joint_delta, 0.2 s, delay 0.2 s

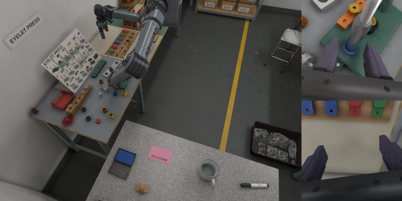R joints 18 -7 -7 92 -12 -111 21, 516 -138 935, 0 0 -100, 0 100 0, 94. L joints 51 84 -103 109 -15 19 -146, 318 317 877, 21 -68 -71, -96 -29 0, 46. Torso joints 513. Base. Camera -76 1171 1919, 10 -55 -83, -99 -12 -4

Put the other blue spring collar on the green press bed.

L491516505432487580465508
